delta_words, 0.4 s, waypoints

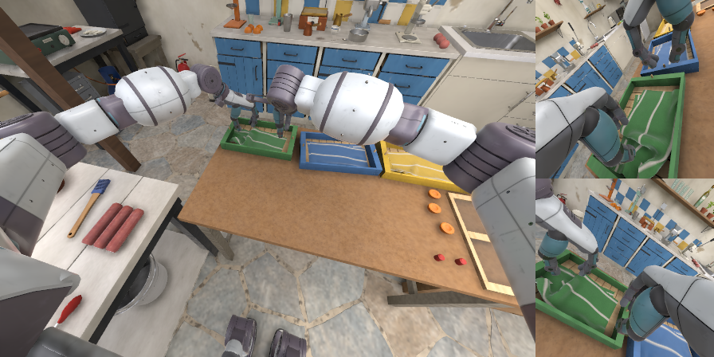R 55 457 563, 0 100 1, 25 -1 97, 26, tips 21 35 153, 30 81 155, 6 81 155. L -99 513 662, 0 100 0, -85 0 -53, 44, tips 21 -25 153, 29 -90 155, 6 -90 155. Base. Head 15 54. Camera 595, 0 81 58, 100 0 0

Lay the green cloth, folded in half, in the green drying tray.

R right 0 close 1t500500501 L right 15 down 13 near 8 cw 28t500500500i501499500m500500500 B500500500
